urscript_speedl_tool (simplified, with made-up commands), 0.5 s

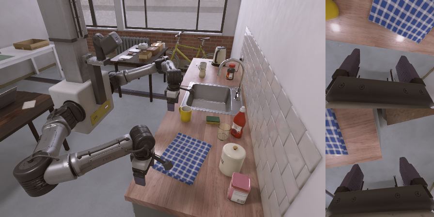R -72 590 461, 0 100 0, -30 0 -95, 82. L 56 550 894, 0 100 0, -30 0 -95, 82. Camera 1722, 0 54 84, 100 1 0

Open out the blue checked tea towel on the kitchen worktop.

right: speedl(in_tool([-0.019, -0.048, 0.086, 0.00, 0.00, 0.20]), a=5)
right: rq_move(121)
left: speedl(in_tool([-0.008, 0.157, 0.148, 0.01, 0.00, 0.21]), a=5)
left: rq_move(120)
